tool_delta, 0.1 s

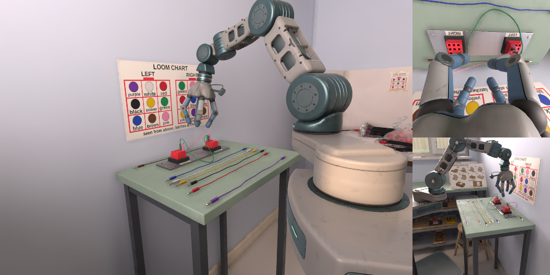R -42 129 897, -21 98 0, -97 -21 -9, 58, tips 0 -46 161, 31 0 157, 0 31 157, -31 0 158. Base. Camera 1120, -1 22 98, 100 4 0

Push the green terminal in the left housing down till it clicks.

R525520500511489528487t500513497i500500500m500500500r499500499 B500500501
